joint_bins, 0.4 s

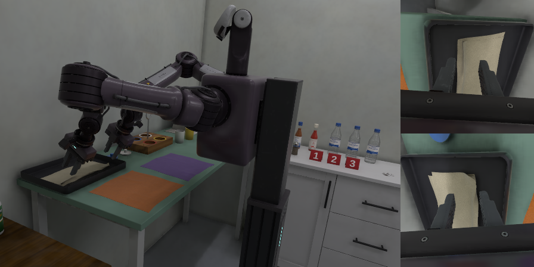R joints 112 1 -119 92 -60 -9 90, 548 38 74, 48 0 -88, -88 -1 -48, 35. L joints 111 57 -120 113 -57 -18 53, 546 249 75, 48 0 -88, 88 1 48, 33. Torso joints 713. Base. Camera -256 950 489, 39 -88 -25, -90 -43 8

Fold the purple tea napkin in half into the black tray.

133 131 134 132 122 134 129 81 134 131 132 132 118 135 131 78 128 128 128 128
